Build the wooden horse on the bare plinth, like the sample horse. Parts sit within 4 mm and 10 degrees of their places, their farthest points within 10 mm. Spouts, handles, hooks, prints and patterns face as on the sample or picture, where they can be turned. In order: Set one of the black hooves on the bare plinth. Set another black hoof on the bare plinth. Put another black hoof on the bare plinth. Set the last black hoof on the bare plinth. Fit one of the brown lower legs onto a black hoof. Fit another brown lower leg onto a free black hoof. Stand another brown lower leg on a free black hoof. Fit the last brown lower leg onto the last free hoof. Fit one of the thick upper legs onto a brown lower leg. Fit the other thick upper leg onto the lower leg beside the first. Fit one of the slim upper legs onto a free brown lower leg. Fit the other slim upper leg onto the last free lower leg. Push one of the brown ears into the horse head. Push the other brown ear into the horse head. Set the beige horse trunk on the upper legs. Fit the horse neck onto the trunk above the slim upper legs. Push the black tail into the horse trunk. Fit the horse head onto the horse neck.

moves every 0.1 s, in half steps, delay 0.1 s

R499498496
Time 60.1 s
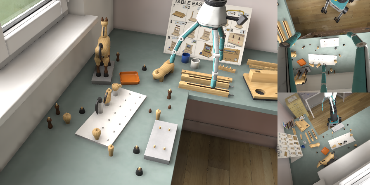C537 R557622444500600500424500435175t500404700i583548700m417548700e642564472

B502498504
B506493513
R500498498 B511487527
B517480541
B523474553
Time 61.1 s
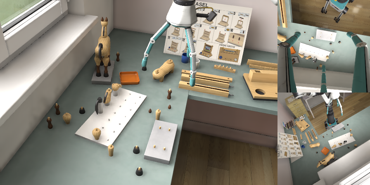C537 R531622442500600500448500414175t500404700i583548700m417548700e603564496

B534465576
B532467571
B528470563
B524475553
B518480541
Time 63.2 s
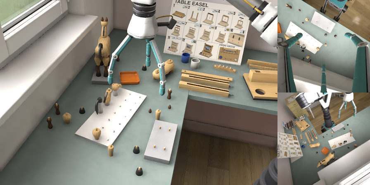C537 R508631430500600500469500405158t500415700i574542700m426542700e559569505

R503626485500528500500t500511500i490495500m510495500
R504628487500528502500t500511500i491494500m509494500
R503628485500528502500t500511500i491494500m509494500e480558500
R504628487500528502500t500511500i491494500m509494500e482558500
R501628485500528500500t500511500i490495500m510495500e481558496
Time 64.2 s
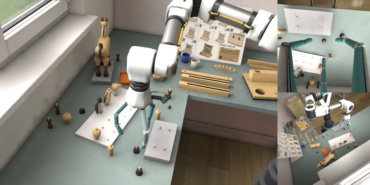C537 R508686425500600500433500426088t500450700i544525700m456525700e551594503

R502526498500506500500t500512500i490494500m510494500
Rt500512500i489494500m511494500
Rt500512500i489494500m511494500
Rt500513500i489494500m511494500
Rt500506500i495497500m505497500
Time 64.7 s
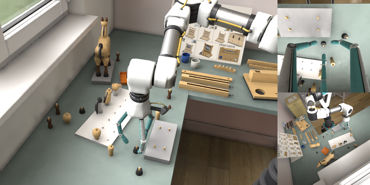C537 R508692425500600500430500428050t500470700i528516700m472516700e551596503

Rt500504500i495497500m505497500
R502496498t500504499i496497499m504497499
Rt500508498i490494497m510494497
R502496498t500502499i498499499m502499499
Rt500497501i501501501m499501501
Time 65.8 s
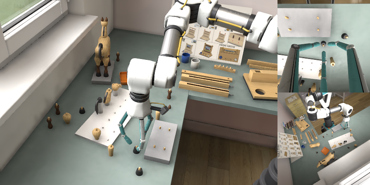C537 R508693425500600500430500428034t500477700i520512700m480512700e551597503

R502540500
R502530498
hold
hold
R502498500500500502500
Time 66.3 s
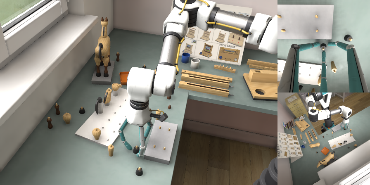C537 R508699425500600500430500428034t500477700i520512700m480512700e550600502

R502498500
hold
hold
Rt500506500i495497500m505497500
Rm509495500
Rt500506500m505497500
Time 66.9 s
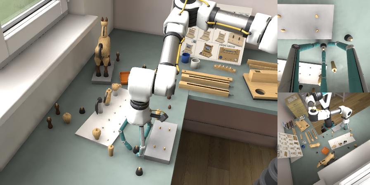C537 R508699425500600500430500428025t500481700i517510700m484509700e550600503

Rt500506500i495497500m505497500
Rt500503499i496498499m504498499
Rt500509497i489494496m511493496
Rt500513494i483490492m518490492
Rt500515495i481489492m519489492
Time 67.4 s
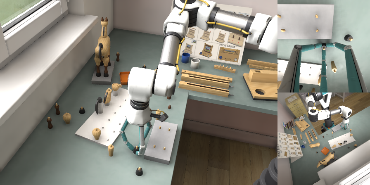C537 R508699425500600500430500428016t500486699i513508699m488506699e550600503

Rm519490492
Rt500513496
Ri482488492
hold
hold
R504472497
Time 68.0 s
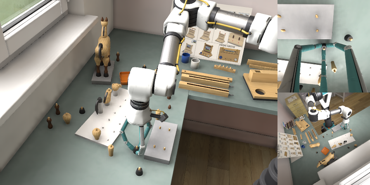C537 R508699425500600500430500428015t500487698i513508699m488506699e550600503

R508446498
R524424499
R543426502
R566448503e522468528
R576474504e522478530
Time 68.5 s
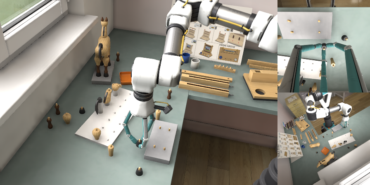C537 R513687425499600500430499428015t500487698i513508699m488506699e553593506

R567506501m520491492
R547524501
R524524499
R510514498
hold
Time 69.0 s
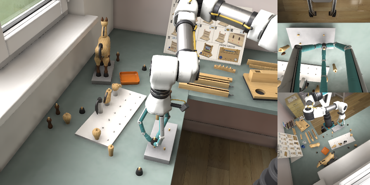C537 R524689426499600500430499428015t500487698i513508699m489507699e555593509

hold
R502498498
hold
R502502498
R502506498
R502512498
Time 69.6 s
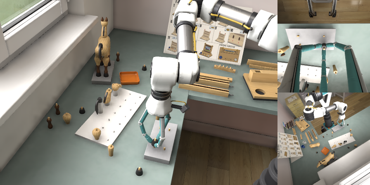C537 R524690426500600500430500428015t500487698i513508699m489507699e555594509

R502512498
R500514498
R500516498
R502516498
R502520498
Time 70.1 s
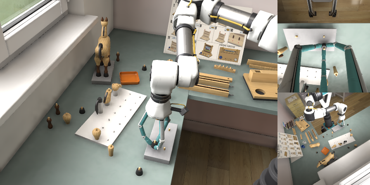C537 R524693426499600500430500428015t500487698i513507699m489506699e554596509

R502520498
R502518498
R502514498
hold
hold
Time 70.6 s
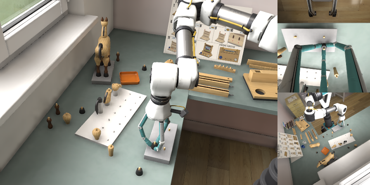C537 R524694426499600500430499428015t500486699i514507698m490506698e554597509

R504502497t500513496m518492493
R504494497
R504494497
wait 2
R504494497t500509497i486492495m514493495
R504490497t500503499i495497498m505498498
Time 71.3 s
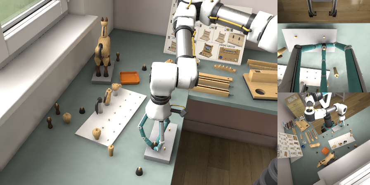C537 R524694426500600500430500428015t500486699i513508699m489506699e554597509

R502470498t500499500i501500500m499500500
R496448501t500498500i501500500m499500500
R476436515t500498500i502501500m499501500e515462513
R452444534t500495500i505503500m494504500e518466517
R424450551500500502500t500493500i506504500m492505500e518474517
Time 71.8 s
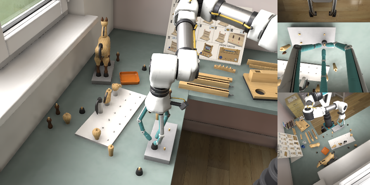C537 R521685428499600500431499428021t500483699i516509699m487508699e556591510

R407454565503500504500t500494501i504503501e518484521
R398458571t500496501e513488514
R394462574503500506500e507490507
R392466574m499500501
R392470574501500506500
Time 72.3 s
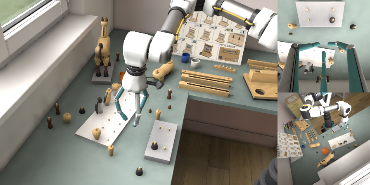C537 R499676444497600501431499428034t500477700i520512700m480512699e559588513

R392476574
R392482574501500506500e487510486
R393488576e481508477
R392496574503498506500
R392510574503500506500
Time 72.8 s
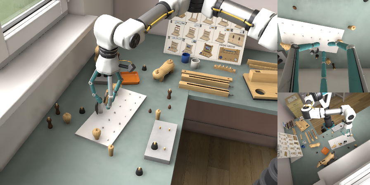C537 R475673460495600501431497428034t500477700i520512700m479512700e556589509

R394526572503500506500
R403548566502500508500
R417568555e466554452
R442580538501500506500e474554458
R466580523503500506500e480548469
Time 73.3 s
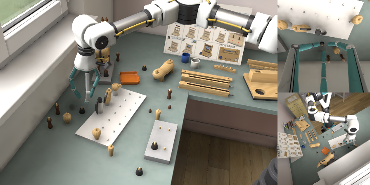C537 R454684474492600501431495428034t500477700i520512700m479512700e548599500

R485556509
hold
hold
hold
hold
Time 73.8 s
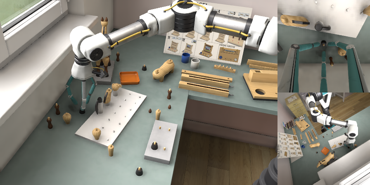C537 R452691476490599502431495428034t500477700i520512700m479512700e548603498

hold
R502516498
R502534498
R502542498
R500536498
R502518498
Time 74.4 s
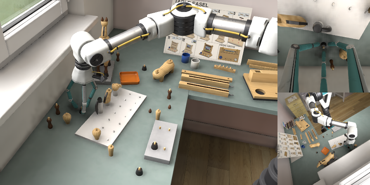C537 R452698476490599502431495428034t500477700i520512700m479512700e547607497

hold
hold
hold
Rt500503500i497498500m503498500
Rt500508500i495497500m505497500
Rt500505500m505497500
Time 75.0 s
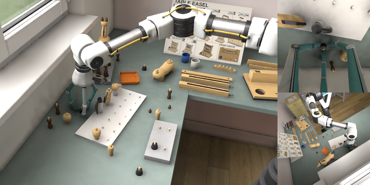C537 R452699475490599502431495428028t500480700i518510700m482510700e547607497

Rt500505500i495497500m505497500
Rt500504500i495497500m505497500
Rt500505499i494497498m506497498
Rt500510497i488493495m512493495
Rt500515494i482489491m519489491
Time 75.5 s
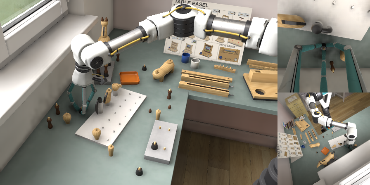C537 R452699475490599502431495428017t500486699i513507699m487508700e547607497

Ri482490492
hold
hold
R506468497m519489492
R509436496
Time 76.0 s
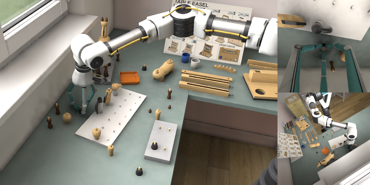C537 R452698475490599502431495428015t500487698i512507699m487508699e547607497

R523402491e518444527
R540390488
R565394477498500500500
R584408473
R603430466e552456567
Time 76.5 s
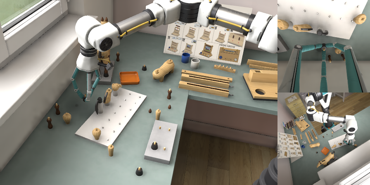C537 R461678472489599502431494428015t500487698i512507699m487508699e554594508

R615450461e553462563
R622472458e555474561
R625490459e551480553
R625504459t500512496i482492493
R624514457
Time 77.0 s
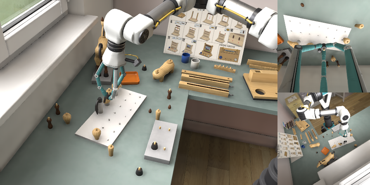C537 R487672465489599502431493428015t500487698i512507699m487508699e566587521

R624522455
R622528458
R620534458498500498500e532512530
R618540459
R614546459
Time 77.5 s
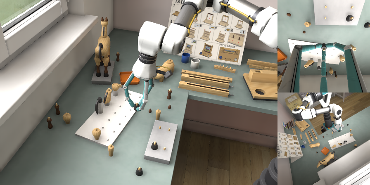C537 R513678456489599501431493428015t500487698i512507699m487507699e573589528

R609552462
R588552471500500500500
R563548478
R536532487
R517514493498500498500
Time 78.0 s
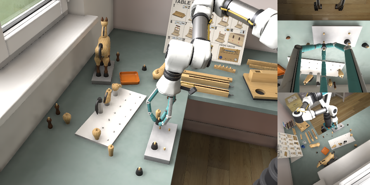C537 R530689450488599501431493428015t500487698i512507699m487507699e575596531

hold
R502498498
hold
hold
hold
R500502498501500504500e505498503
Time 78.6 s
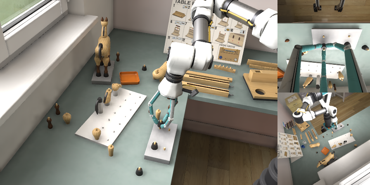C537 R531689450489599500431493428015t500487698i512507699m487507699e575597531

R500506498501500506500
R500510498
R500512500
R500514500
R500516500
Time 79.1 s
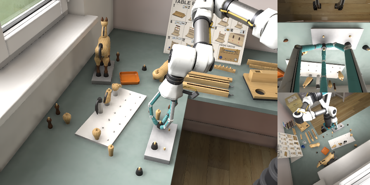C537 R531692450487599500431491428015t500487698i512507699m487507699e575597531

R502518498
R500520498
R500524498500500500500i482493494m520490492
R498520498
R498514498
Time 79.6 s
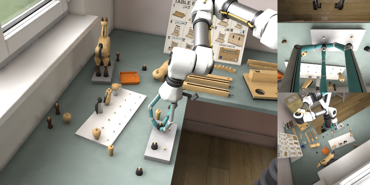C537 R531694450487599500431491428015t500487698i511507698m487507699e575599531

hold
hold
R500502498
R502496498
R502494498
hold
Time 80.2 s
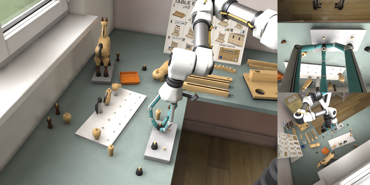C537 R531694450487599500431491428015t500487698i511507698m487507699e575599531

hold
hold
Rt500506498i491496497m511495496
R502490498t500501500i499500500m500500501
R504468497t500499500i501501500m499501500
R503442504t500498500i501501500m499501500
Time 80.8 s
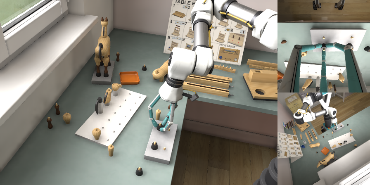C537 R531693450487599500431491428017t500486699i512508699m485508700e575598531

R501432528502496500500i502501499m499501499
R497436560502492498500t500494500i506503500m495503500e562462537
R492452593501490496500t500493501i507503501m495503500e585472551
R488464614501488496500t500494501e596484553
R486478625501488496500t500496501m498501500
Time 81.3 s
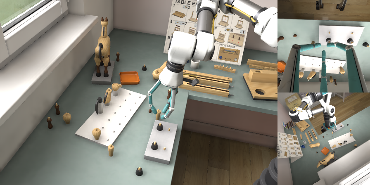C537 R530681461487599500435492425030t500479699i518511699m481511700e588591539

R484484627503488495500
R484490627503488495500
R484494629503488495500
R484498629503488495500e563512522
R484500629501488496500i501500500e556508518
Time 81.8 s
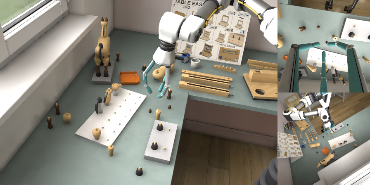C537 R527679489491600500442494419033t500477700i519511700m480511700e606594546

R482502628503488495500e545506514
R483504630503488495500e534508510
R484506629503486495500e530510508
R484508629502486498500e522512506
R484510627502486498500e513508504
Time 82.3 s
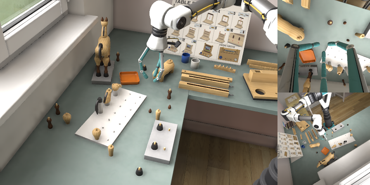C537 R523680518495600500449497414034t500477700i520511700m480511700e613595548

R484512627504488497500
R482514626503488495500
R484518625503488495500
R483524623501488496500
R484530617502488498500
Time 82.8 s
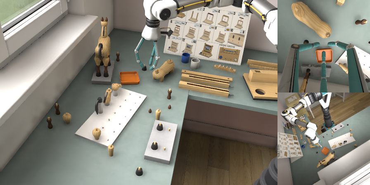C537 R519684546498600500458499409034t500477700i520511700m480511700e612597548

R487534592502490498500e468512492
R492536563502492500500e472510493
R496526533
hold
R502502502502500500500
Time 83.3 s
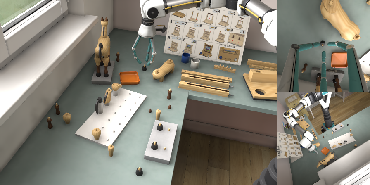C537 R517691562499600499464499407034t500477700i520511700m480511700e607599547

hold
hold
R501496496
hold
hold
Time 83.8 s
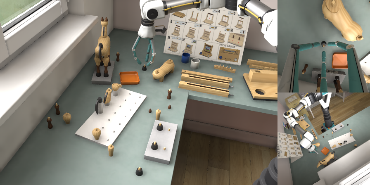C537 R517691563500600500463500407034t500477700i520511700m480511700e607599547

R501494496
hold
hold
hold
R502516498
R500534498
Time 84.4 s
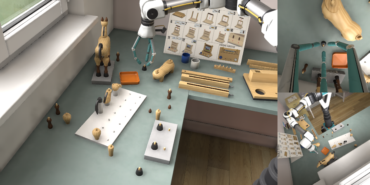C537 R517692562500600500463500407034t500477700i520511700m480511700e607599547

R502544498
R500536498
R502520498
hold
hold
